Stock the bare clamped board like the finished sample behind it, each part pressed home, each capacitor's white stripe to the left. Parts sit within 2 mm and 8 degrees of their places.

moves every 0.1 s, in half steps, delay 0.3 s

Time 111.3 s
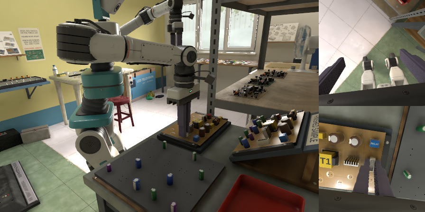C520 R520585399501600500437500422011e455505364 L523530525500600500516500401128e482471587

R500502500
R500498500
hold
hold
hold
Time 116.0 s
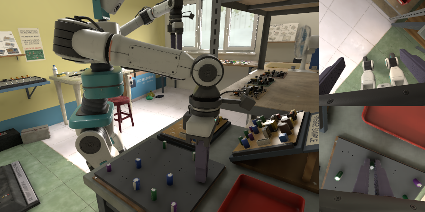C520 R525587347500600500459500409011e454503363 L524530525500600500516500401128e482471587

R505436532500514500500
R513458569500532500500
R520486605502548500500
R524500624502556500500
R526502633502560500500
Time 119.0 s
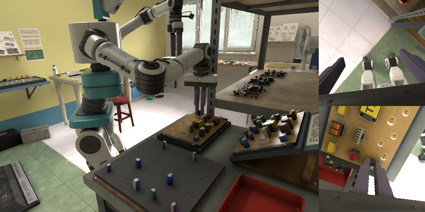C520 R543585446500600500409500541011e494531390 L524530525500600500516500401128e482471587

R500500500
hold
R500498500
hold
hold
R500498500500500500510
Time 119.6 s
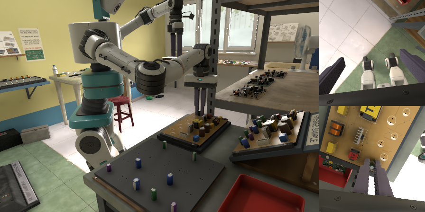C520 R543585446500600500409500541011e494531390 L524530525500600500516500401128e482471587

R500498500500500500508
hold
hold
hold
hold
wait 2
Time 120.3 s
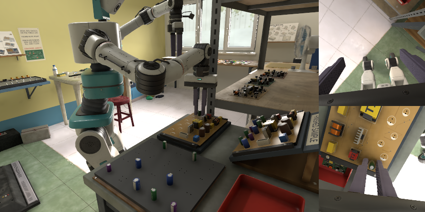C520 R543585446500600500409500541019e494531390 L524530525500600500516500401128e482471587

R500480500
R498458500500500500504
R497448493
R496452483500502500500
R488470452500506500500
R481490420500508500500
R476500398500510500500
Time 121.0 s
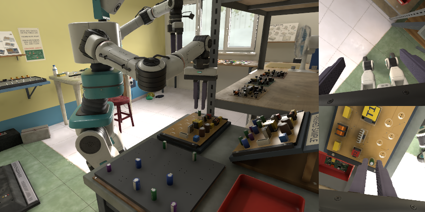C520 R542576444500600500409500541019e495529390 L524530525500600500516500401128e482471587

R472502387500510502500
R471500383500510502500
R471500383500510500500
R471500383500512500500
R471500383498512500500
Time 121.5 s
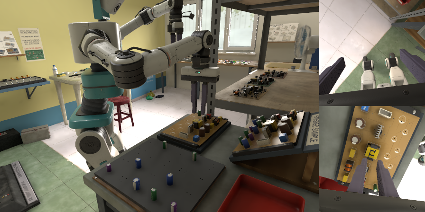C520 R536574416500600500413500550023e476520373 L524530525500600500516500401128e482471587

R471498381498510500500
R473500383500510500500
R474504388500512500500
R476510398498510500500
R481522430498506502500
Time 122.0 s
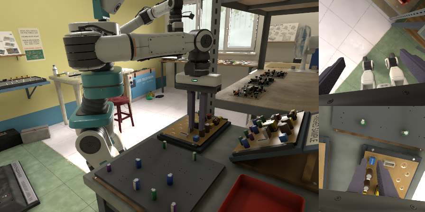C520 R528573387500600500418500558023e458508364 L524530525500600500516500401128e482471587

R490530463
R497522485500502500500
hold
R500500500
hold
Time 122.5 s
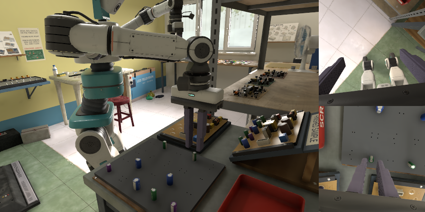C520 R524579367500600500422500563023e450500363 L524530525500600500516500401128e482471587

R500504500
R500520500
R502538500
R502538500
R500528500
R500512500
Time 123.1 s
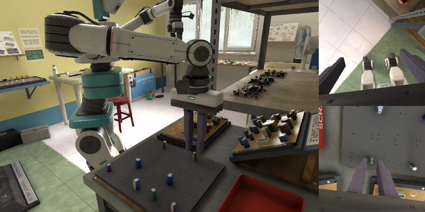C520 R524582367500600500422500563023e450501363 L524530525500600500516500401128e482471587

hold
hold
R500500500500500500477
hold
hold
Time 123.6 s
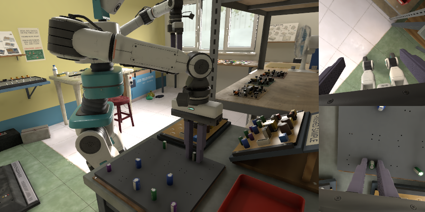C520 R524587367500600500422500563023e451502363 L524530525500600500516500401128e482471587

hold
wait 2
R500480500
R500456502500498500500
R502438511500484500500e492500498
R505436526500466500500
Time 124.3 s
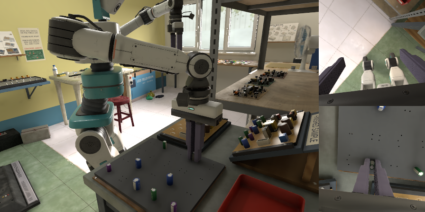C520 R524586367500600500422500563011e451502363 L524530524500600500516500401128e482471587

R508458547500440502500
R510486566500414502500
R512500576500402500500
R514500577500400500500
R514500577502398500500
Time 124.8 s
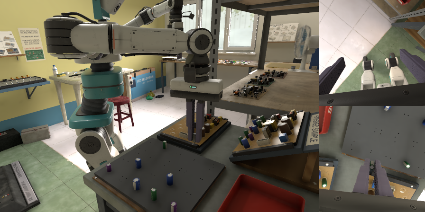C520 R525573373500600500409500540011e450502363 L524530525500600500516500401128e482471587

R513500579502398500500
R511502578502398500500
R512502576500398500500
R512500576502398500500
R514500577502398500500
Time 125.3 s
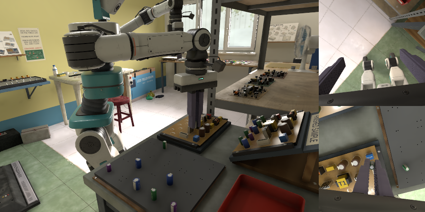C520 R528573394500600500415500448011e459509365 L524530524500600500516500401128e482471587

R513500579500398500500
R511502578500398500500e555522531
R512500576502398500500e552518532
R512502574502400500500
R510518566502414500500
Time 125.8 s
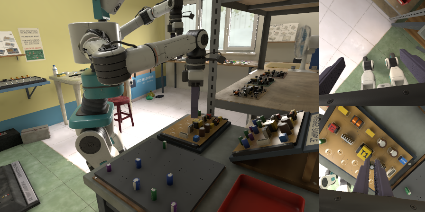C520 R532573418500600499506500400011e476520372 L524530524500600500516500401128e482471587

R509532551500432498500
R506542530500458498500
R501542513500482500500
R500528502
hold
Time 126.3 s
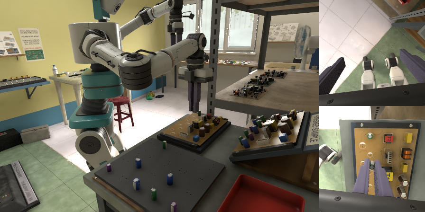C520 R534577434500600500572500431011e485525380 L524530525500600500516500401128e482471587

hold
hold
R500502500
R500504500
R500508500
R500510500
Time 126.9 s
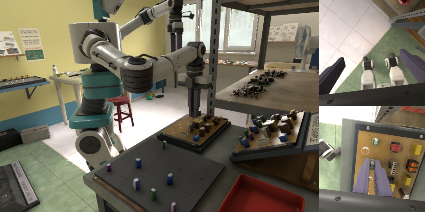C520 R535583436500600500578500437011e485527380 L524530525500600500516500401128e482471587

R500516500
R500522500
R500520500
hold
R500508500
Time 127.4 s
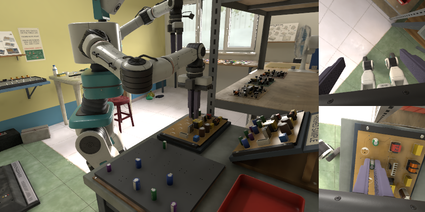C520 R535584436500600500578499437011e485528380 L524530525500600500516500401128e482471587

R498500500
R498498500
hold
hold
R500498500500500500510
